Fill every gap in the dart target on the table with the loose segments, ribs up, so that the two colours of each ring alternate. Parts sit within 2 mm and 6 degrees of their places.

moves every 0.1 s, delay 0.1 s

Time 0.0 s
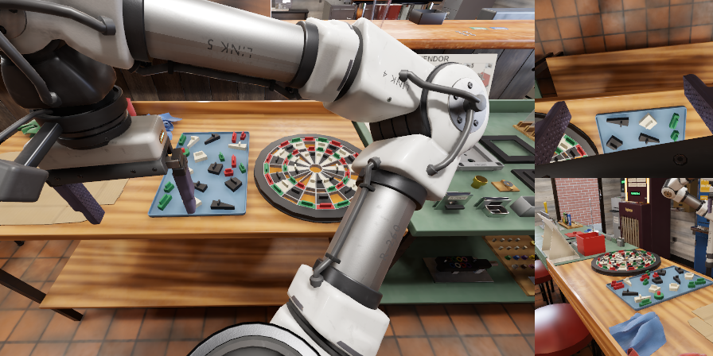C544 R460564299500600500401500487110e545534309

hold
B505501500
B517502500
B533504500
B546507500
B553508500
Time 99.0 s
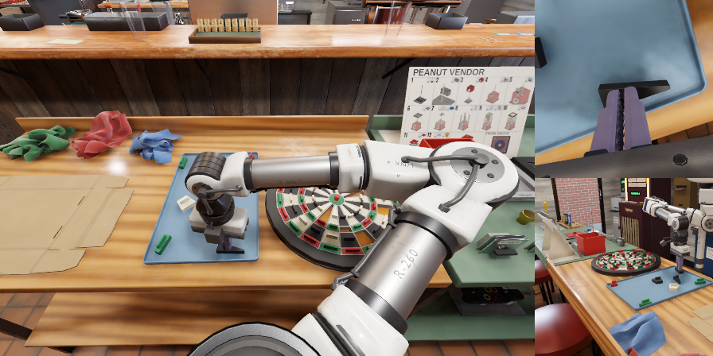C544 R478627321500600500598500481004e565556304

R503475501500499500500
R513472505500493500500
R526475510500485500500
R543482516500477500500
R556490521500472500500
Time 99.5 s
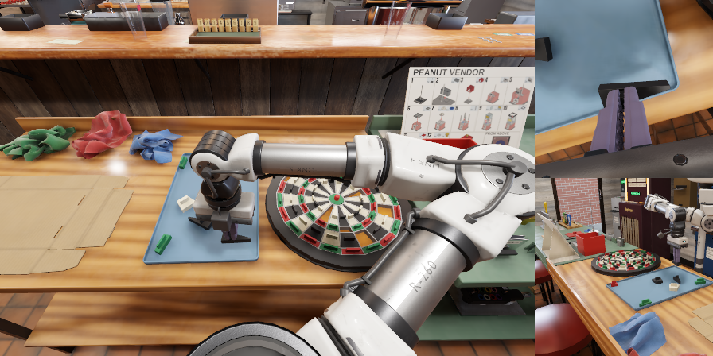C544 R483617324500600500600500492004e569553297

R563496523500470500500
R564500524500469499500
R564503524500468499500
R563506523500468499500
R562508523501469499500
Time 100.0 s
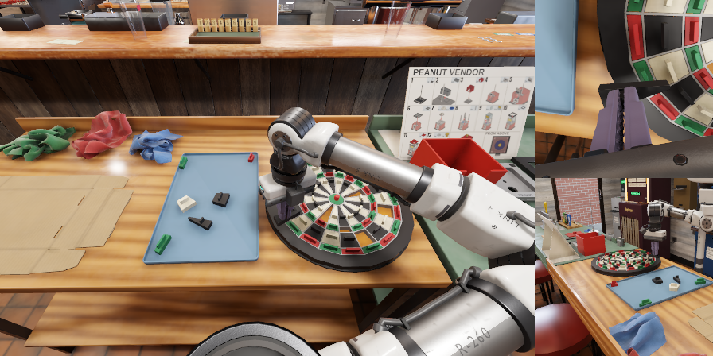C544 R519615336500600499586501551004e584568273

R558509522501471499500
R543509516500478499500
R525507510500485499500
R511503505
R503501502501498500500
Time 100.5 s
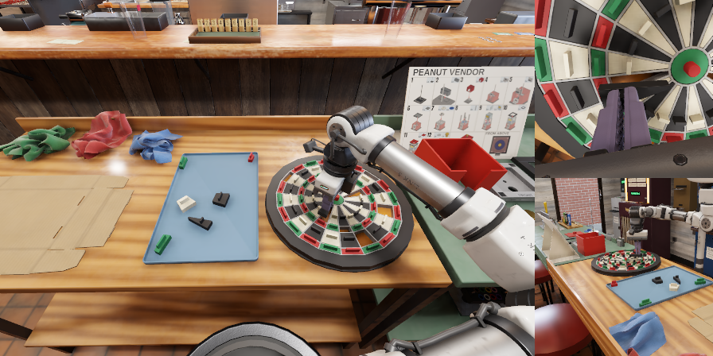C544 R541618344500600499560500580004e586573268

hold
R499500500500500500500
R500501500
R499508501
R499515501
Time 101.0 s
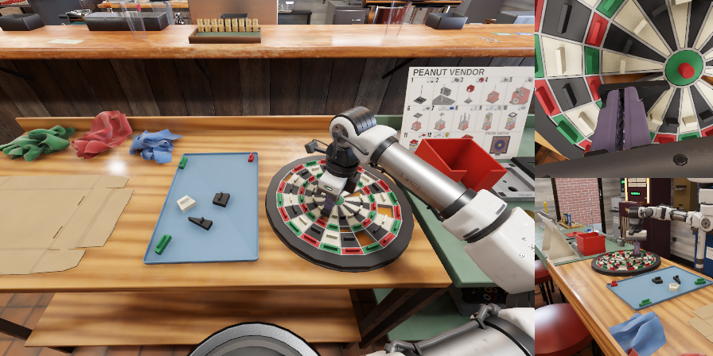C544 R542619345500600500558500581004e587573267

R499517500
R500515500
R500512500
R500508501500500500514
hold
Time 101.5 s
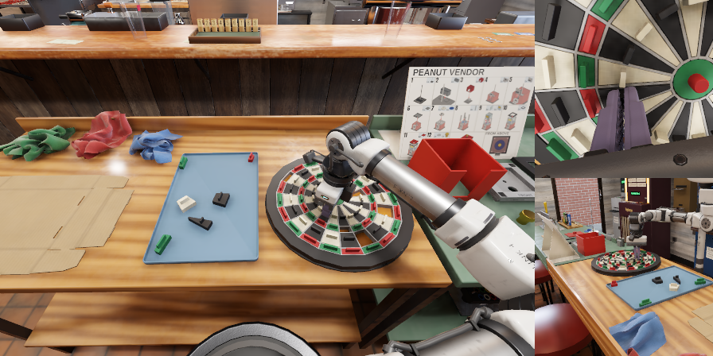C544 R542627345500600500558500581004e587577267

R500501500
hold
hold
hold
hold
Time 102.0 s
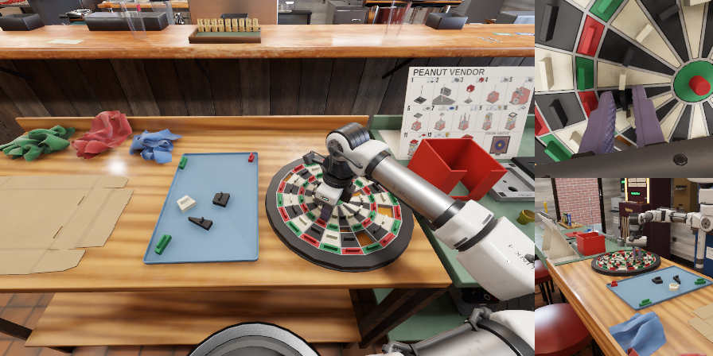C544 R542627345500600500558500581018e587577267

hold
R500491500e500498500
R497481500500501500500e499493503
R487478503500506500500e497491511
R475481505500512500500e494487519
R460487509500519500500e490486529
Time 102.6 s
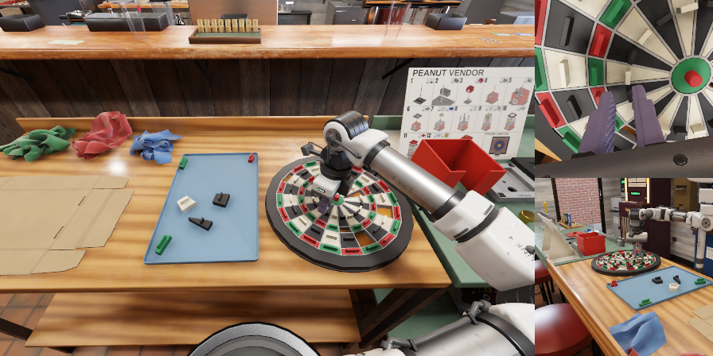C544 R537619346500600500566500575018e585574272

R447492511500524500500e485487539
R441496513500526500500
R440499513500526500500
R441501513500526501500
R441501512500526501500
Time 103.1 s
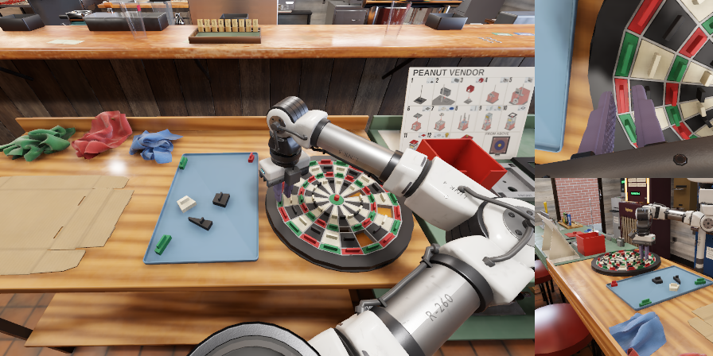C544 R509617352501600500591499543018e577568290

R440503512500526500500
R440505513500527500500e463496542
R442507512501527500500
R446508511501525501500
R461506508500518501500
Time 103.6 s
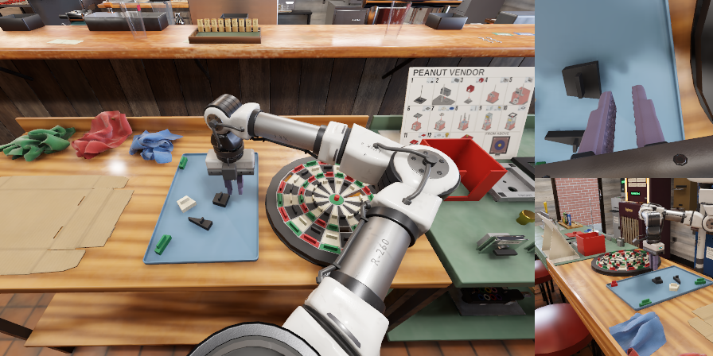C544 R478620359501600500600499495018e558564313

R477505505500512500500
R490502502
hold
hold
hold
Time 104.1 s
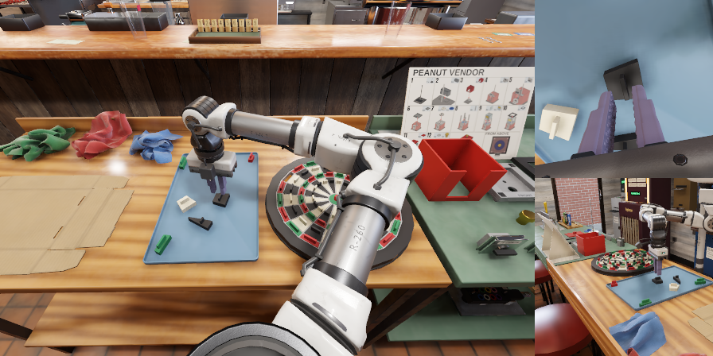C544 R469621361501600500598499480018e548563320

hold
R500509501
R501516501
R501515500
R500509500500501501482
R500505500
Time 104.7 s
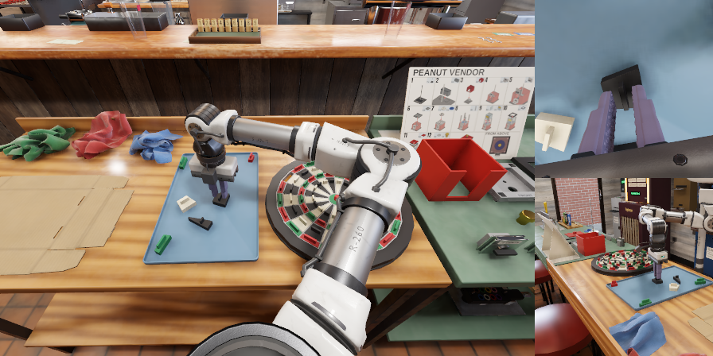C544 R469626361501600500598499480018e549565320

R500503500500500500500
hold
hold
hold
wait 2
R500488500
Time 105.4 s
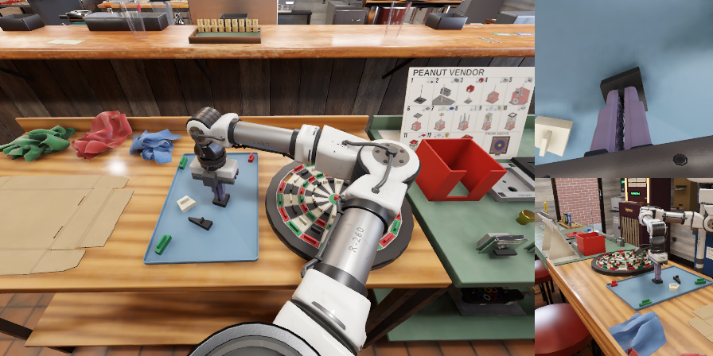C544 R469628361500600500598500480004e549566321

R503475500
R514471498
R529474497500501500500
R547482495
R561489494500502500500e541501463
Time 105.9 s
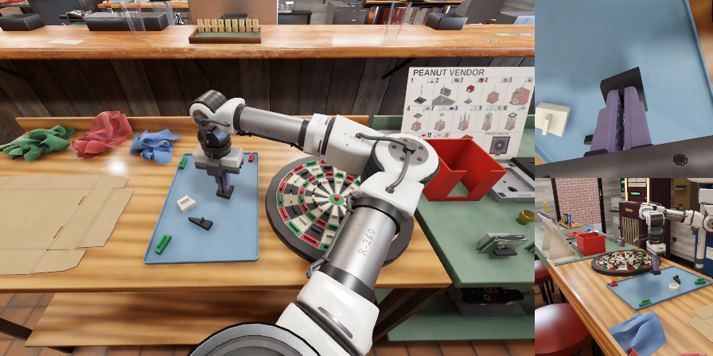C544 R475617360500600500598500479004e554561316

R568495494
R569499493499502500500
R568500493499502499500
R568500493
R569500494500501499500
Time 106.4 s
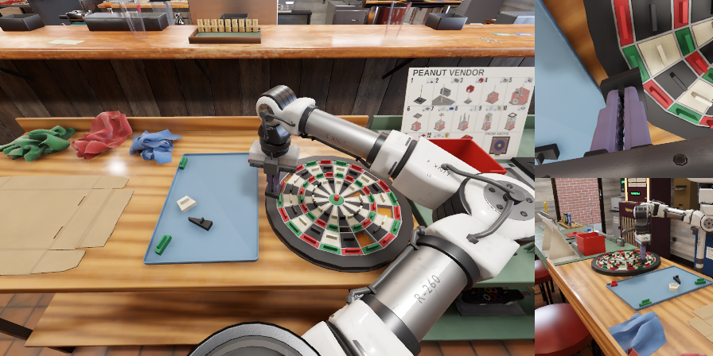C544 R514614356500600500597500476004e577563289

R569501494500502500500
R568501493500502500500
R568501493500502499500e513508465
R569503494500502499500
R568505494500502500500
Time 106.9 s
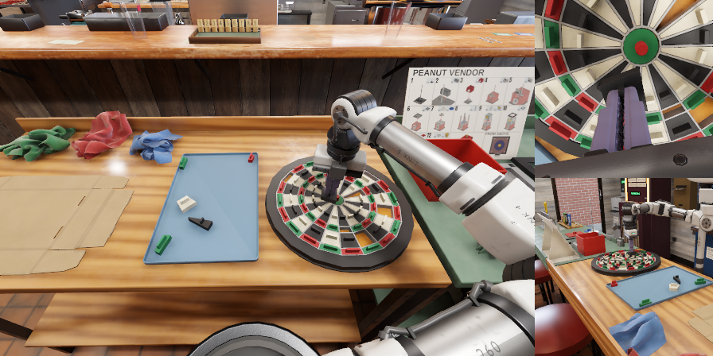C544 R551614352500600500596500473004e586567268

R567507494500502500500
R562509494500502499500
R546508496
R527505498
R511502499
